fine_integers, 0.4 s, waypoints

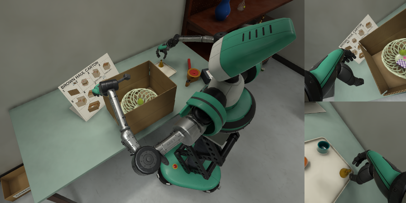R 641 -331 107, 0 1 -100, 98 19 0, 32, tips 15 23 124, 23 70 125, 6 70 125, -10 40 66, -22 39 60. L 471 365 358, 1 0 -100, -99 17 -1, 75, tips 15 -1 125, 21 -92 125, 4 -91 126, -13 -93 121, -27 -94 107. Base. Camera -81 662 1104, 38 -46 -80, -77 -64 1
64133,-33088,10653,-19992,-24139,-52,3227,1492,2315,12434,2349,7039,12515,618,7045,12521,-972,4034,6612,-2165,3944,5978,47117,36506,35848,-20174,23953,-66,7544,1499,-140,12453,2132,-9219,12513,405,-9149,12565,-1295,-9282,12127,-2712,-9355,10729,0,0,0

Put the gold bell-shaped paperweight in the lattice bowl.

64477,-33226,7175,-20225,-24117,-200,3265,1505,2306,12434,2349,7100,12529,621,7041,12524,-974,4034,6540,-2150,3945,5984,47081,36532,35894,-20175,23959,-77,7549,1505,-149,12455,2131,-9237,12512,407,-9167,12566,-1293,-9300,12126,-2716,-9367,10725,19,-5,-2
